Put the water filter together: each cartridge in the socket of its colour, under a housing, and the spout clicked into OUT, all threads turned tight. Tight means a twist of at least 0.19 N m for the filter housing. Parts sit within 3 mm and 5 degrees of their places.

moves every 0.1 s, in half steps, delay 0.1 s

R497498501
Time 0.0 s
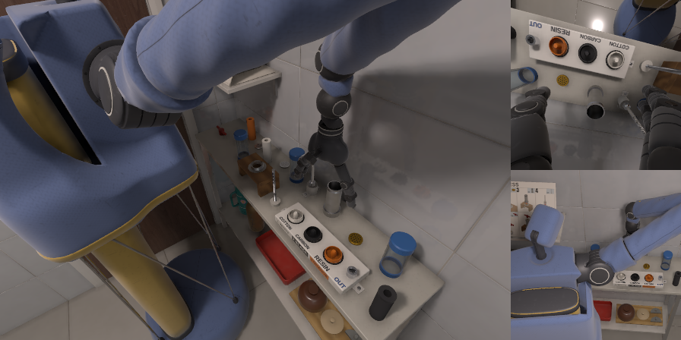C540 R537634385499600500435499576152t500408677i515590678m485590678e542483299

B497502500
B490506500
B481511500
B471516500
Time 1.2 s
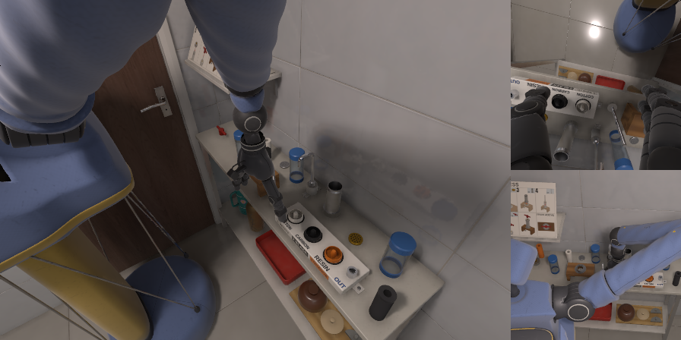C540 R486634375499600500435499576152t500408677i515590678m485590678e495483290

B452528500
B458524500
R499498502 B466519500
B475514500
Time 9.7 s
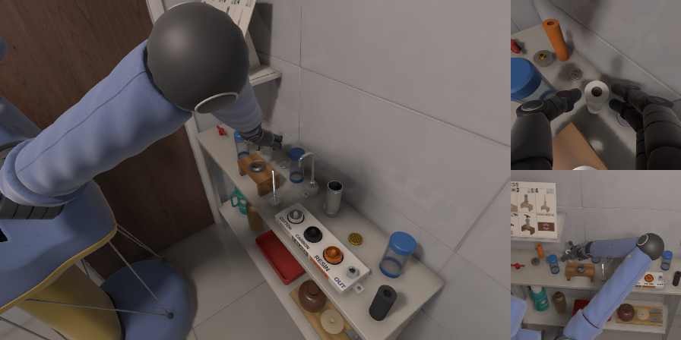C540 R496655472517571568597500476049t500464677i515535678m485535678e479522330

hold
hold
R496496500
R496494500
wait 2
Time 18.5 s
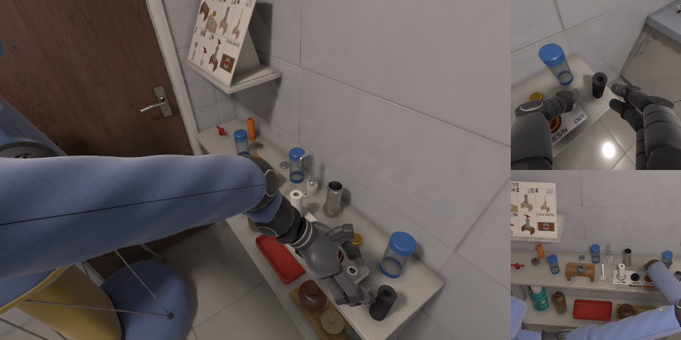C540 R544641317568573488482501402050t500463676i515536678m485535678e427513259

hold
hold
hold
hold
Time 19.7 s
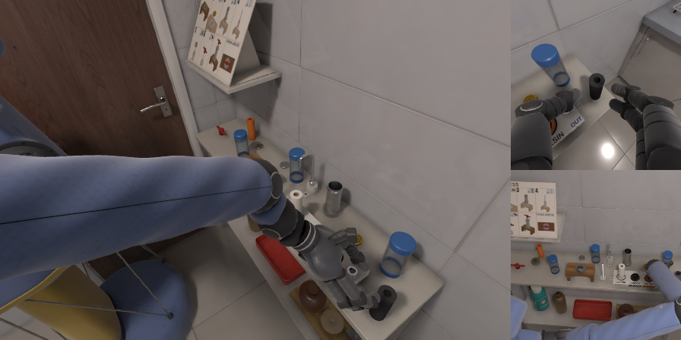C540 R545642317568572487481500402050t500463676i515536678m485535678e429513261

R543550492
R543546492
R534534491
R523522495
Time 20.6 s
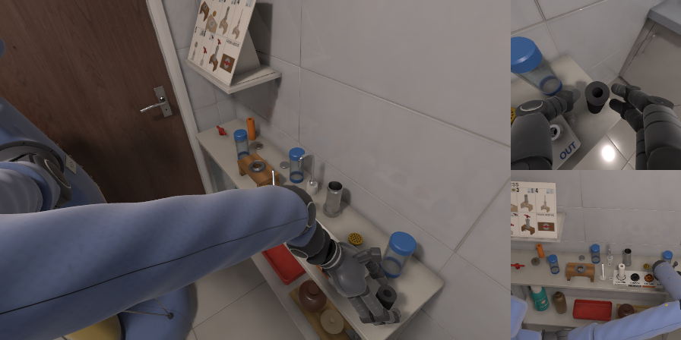C540 R558655314568572486480500402050t500463676i515536678m485535678e440526260

hold
hold
R496494500
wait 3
R497494501t500504500i500495500m500495500
hold
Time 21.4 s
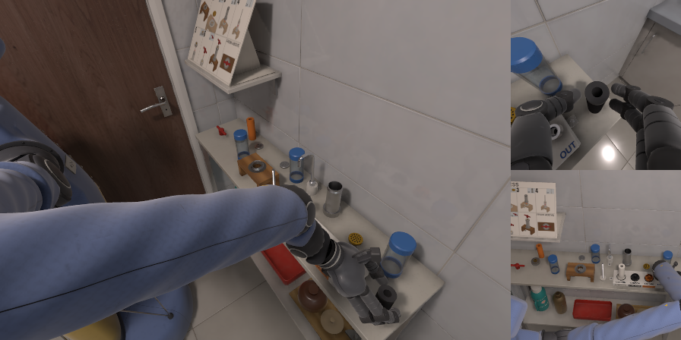C540 R558655314568572486480500402050t500463676i515536678m485535678e440525260

Rt500504500
Rt500504500i500495500m500495500
Rt500504500i500495500m500495500
Rt500504500
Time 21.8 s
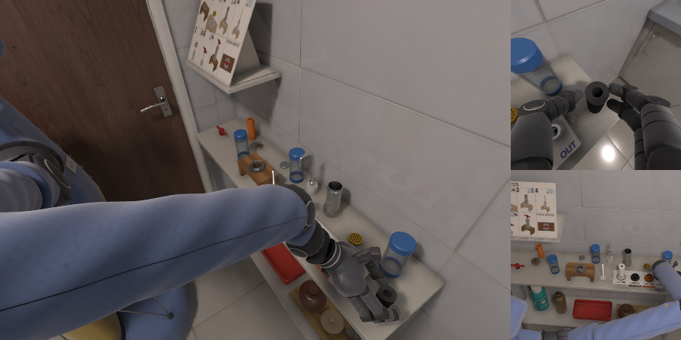C540 R558655314568572486480500402041t500467676i515531678m485530678e440525260

Rt500504500i500495500m500495500
Rt500504500i500496500m500495500
Rt500499500i500496500m500501500
Rt500502500i500499500m500498500
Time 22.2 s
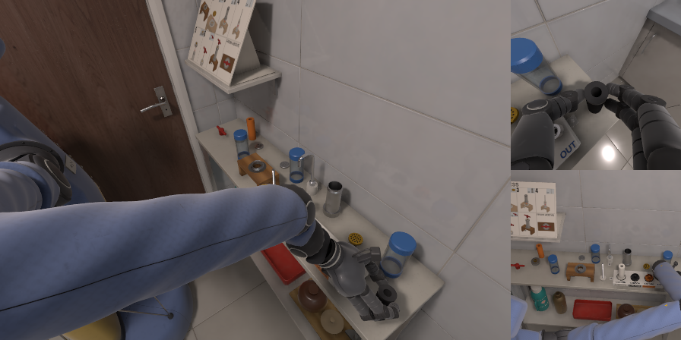C540 R558654314568572486480500402032t500471677i515525678m485526678e440525260

Rt500507498i500495498m500494498
R497494501t500514496i500492497m500490497
R497486501t500510497i500493498m500492498
R494472503501496498500t500510497i500493498m500491498
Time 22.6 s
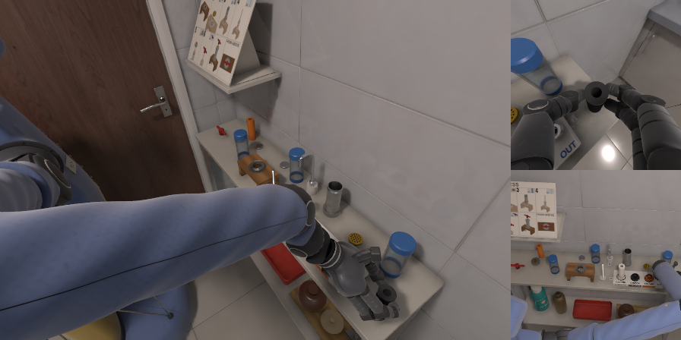C540 R558654314568572486480500402029t500473676i515524678m485525678e440525260

R483450514500490500500m500492498
R469430524500480500500
R452422547500466500500t500511496i500492497m500491497
R441428563499454502500t500513496i500490497m500490497
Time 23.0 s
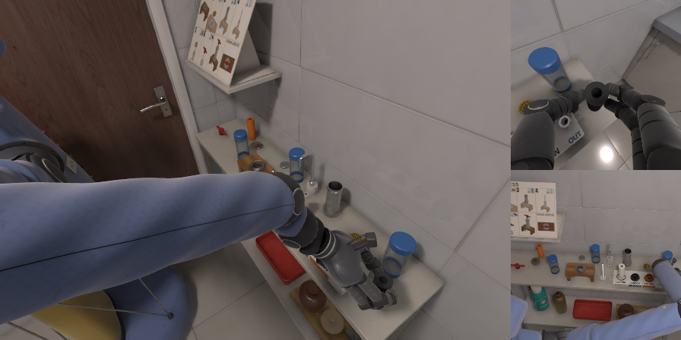C540 R553643318569572494491500400029t500473676i515524678m485525678e433518259

R437452582501446503500t500514496i500489497m500489497
R438476594501442503500
R443492601501440503500
R445496605500438504500m500488496
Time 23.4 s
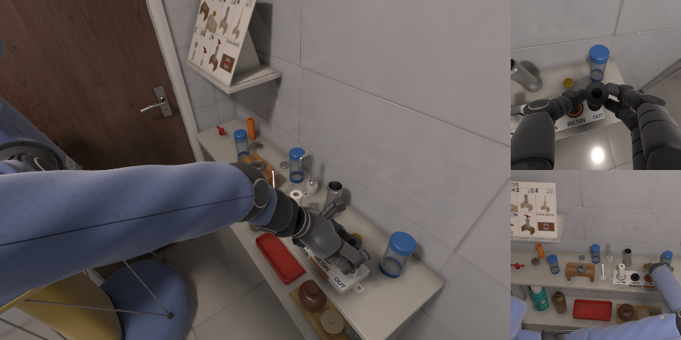C540 R540635337565573520530499405029t500473676i515524678m485525678e419513254

R449498606498438504500
R452500606499440502500
R460510590502452501500
R471518566502464501500
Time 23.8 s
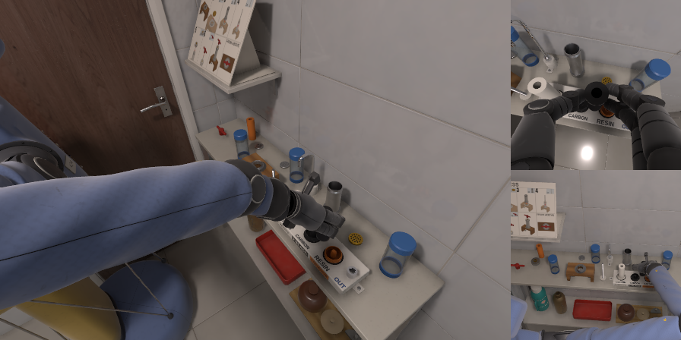C540 R530635360550575544568499426029t500473676i515524678m485525678e420517252

R483512536501480503500
R492502511502492501500
hold
hold
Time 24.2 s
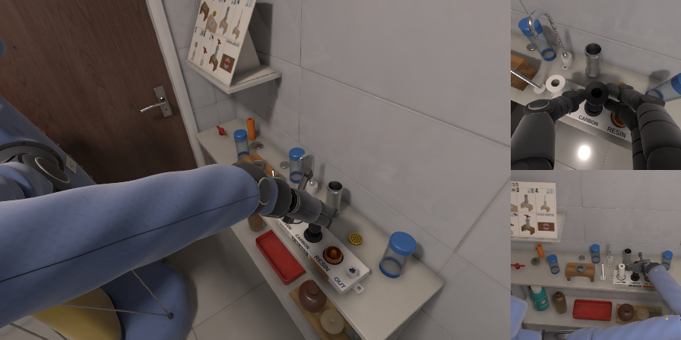C540 R527638367543575551576500435029t500473676i515524678m485525678e425521251

R499508502499500502500
R500520504496500503500
R501526503496500503500
R497524501
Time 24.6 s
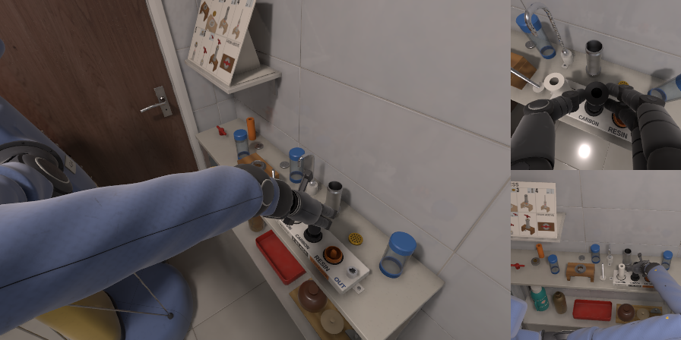C540 R527641367542576550577500436029t500473676i515524678m485525678e427522252

R496522500
R496520500
R497512501
hold
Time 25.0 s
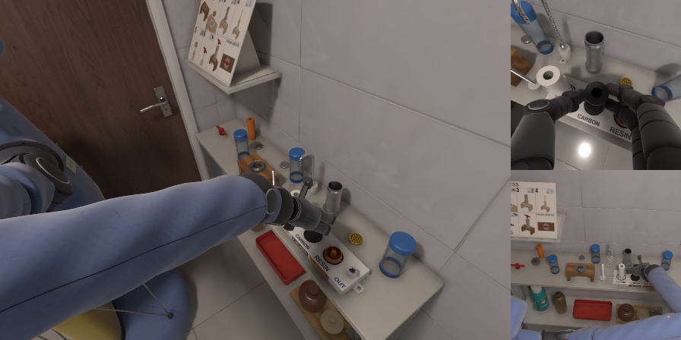C540 R527647367542576549576500436029t500473676i515524678m485525678e429525252

hold
Rt500510497i500492498m500492498
R500496500t500504499i500497499m500497499
Rt500499500i500501500m500501500
R497496501t500498500i500502500m500502500
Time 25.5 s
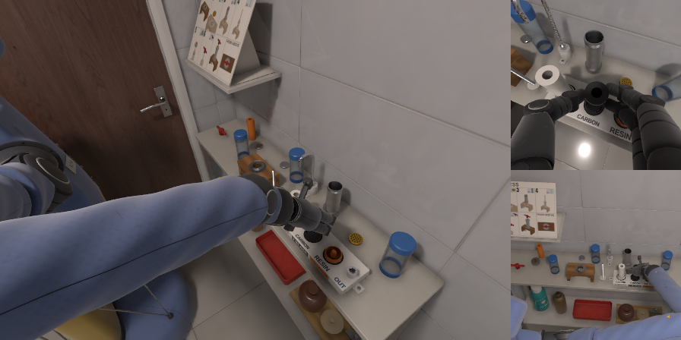C540 R527647367542576549576500436030t500473676i515524678m485525678e430525252

Rt500497500i500503500m500503500
Rt500496500i500504500m500504500
Rt500494500i500506500m500506500
Rt500496500
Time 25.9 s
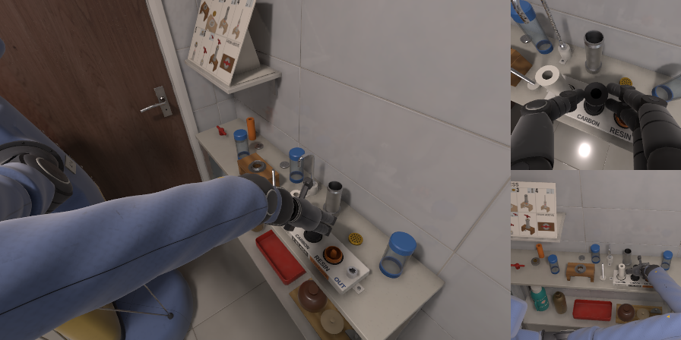C540 R527647367542576549576500436037t500469677i515528678m485529678e430525252

Rt500498500
Rt500494500i500508500m500507500
R497494501t500487500i500514500m500513500
Rt500488500
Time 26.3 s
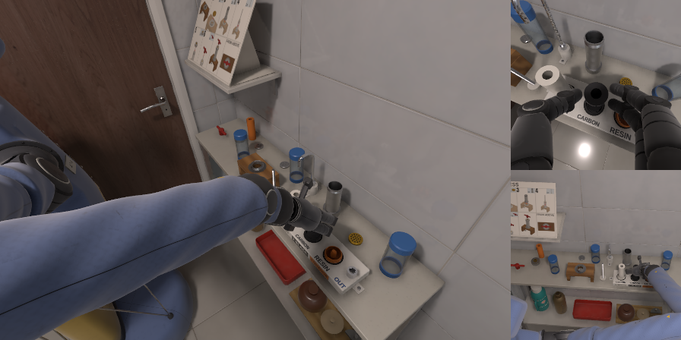C540 R527647367542576549576500436049t500463677i515535678m485535678e430525252

hold
R495476497500498500500m500504500
R488440493500496500500
R472418505501484498500
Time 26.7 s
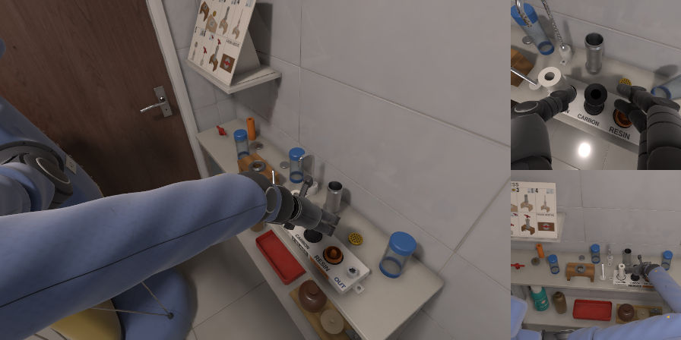C540 R527643367541576550577500436069t500453677i515545678m485545678e429524252

R454422534502468496500
R448442567503464499500
R447464594502468501500e525502516
R447478610502474501500e544510524
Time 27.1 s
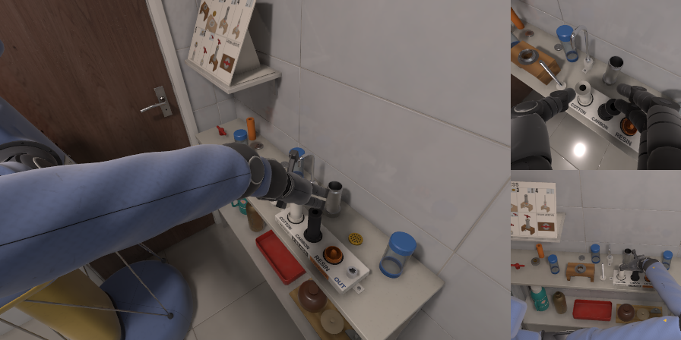C540 R519629374533575557587499451070t500453677i515545678m485545678e422518252

R447484614503478499500e554516527
R446486612503480499500e559518530
R445490609503480499500e562518536
R450496605504480500500
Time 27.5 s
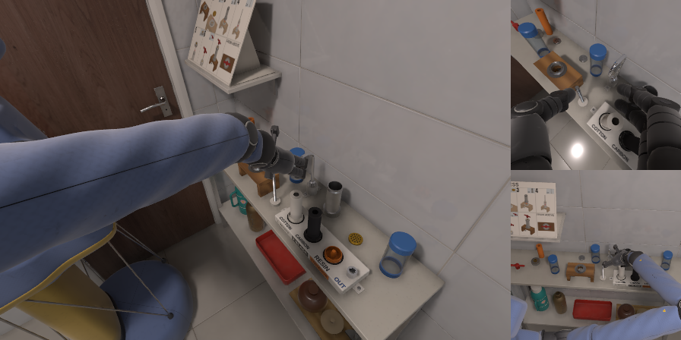C540 R506626401521575563595499469070t500453677i515545678m485545678e433519259

R456498597504482500500e566534534
R458500589503484499500e560526540
R456504585503484499500e554508552
R453508586503482499500
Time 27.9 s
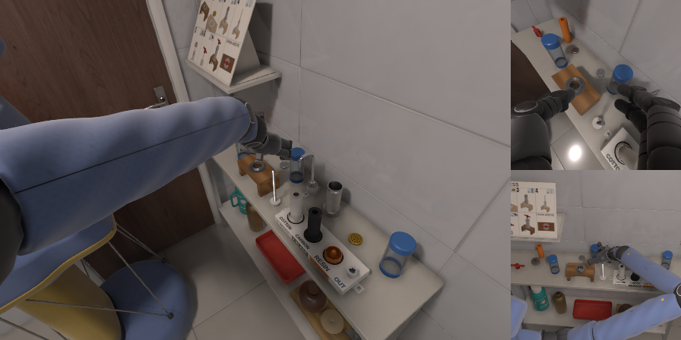C540 R497626422513574566598499481070t500453677i515545678m485545678e446521269

R448512588502482501500
R441520587502482501500
R434526587504482500500
R428534586504482500500
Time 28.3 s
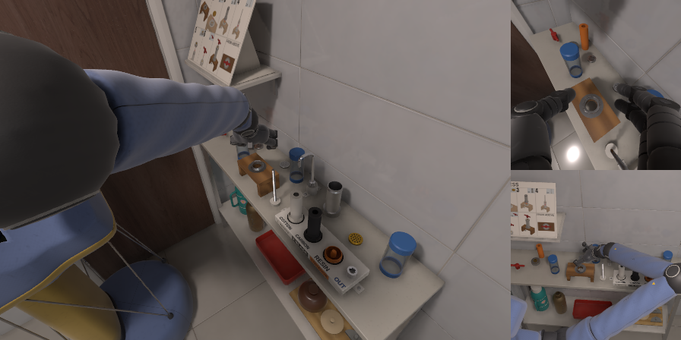C540 R486631441504574568600500495070t500453677i515545678m485545678e457517286

R428540586504482500500
R438540585503486499500
R454534575503490499500
R476516544
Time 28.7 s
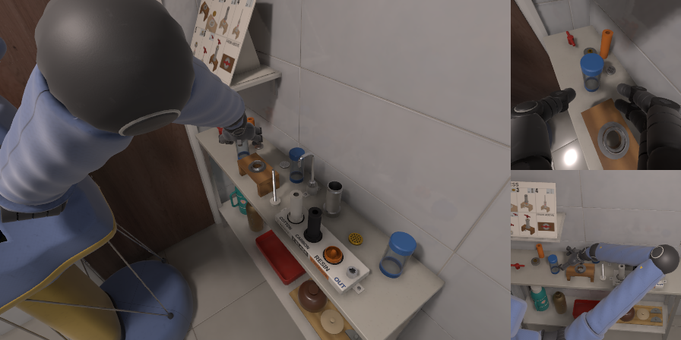C540 R472639460496573569600500506070t500453677i515545678m485545678e468514308

R493502512502498501500
hold
hold
hold
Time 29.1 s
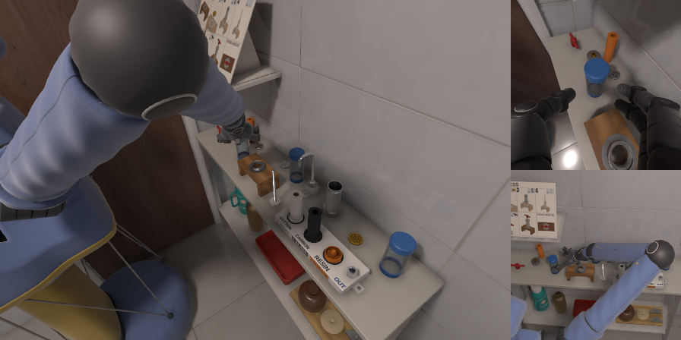C540 R470640463495572569600500508070t500453677i515545678m485545678e470514314

hold
R497500501
R497500501
hold
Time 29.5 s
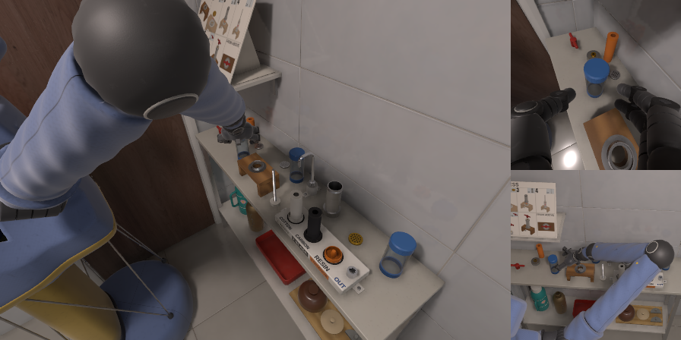C540 R470641464495572569600500508070t500453677i515545678m485545678e471515315

hold
R497498505
R495506527
R494516549
R492522561
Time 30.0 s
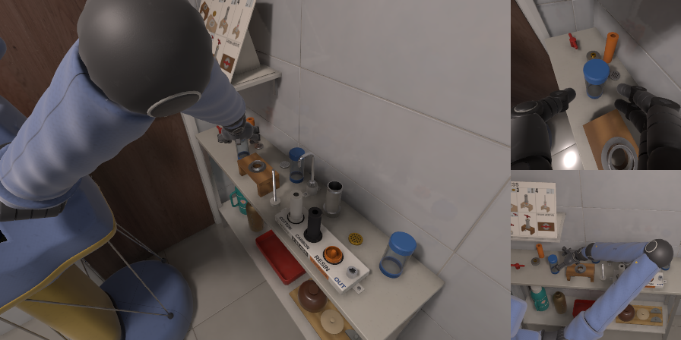C540 R470642466495572569600500508070t500453677i515545678m485545678e472515318

R492522561
R493516551e525526546
R494510536e529540518
R496502516e520532502
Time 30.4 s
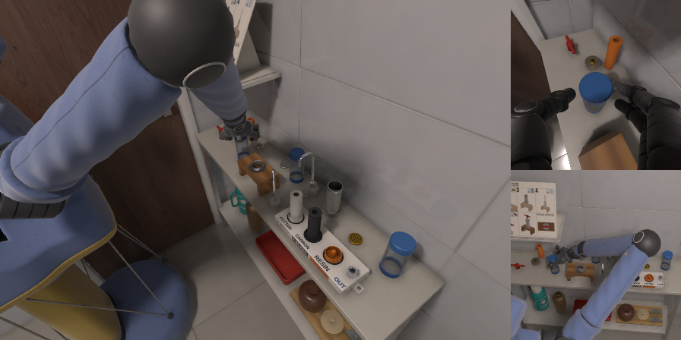C540 R470646477495573569600500508070t500453677i515545678m485545678e476516333

R495498504
hold
hold
hold
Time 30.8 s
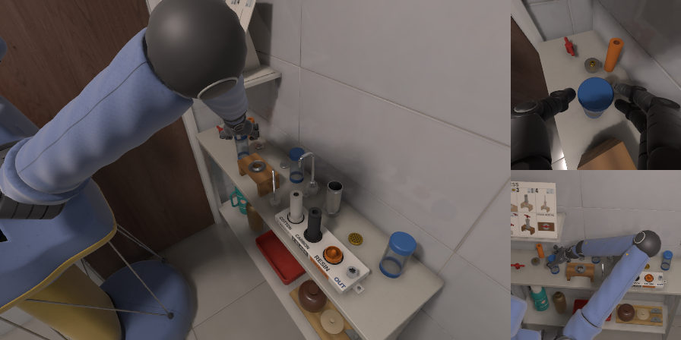C540 R469648481495572569600500508070t500453677i515545678m485545678e478519334

hold
hold
R498496499
hold
hold
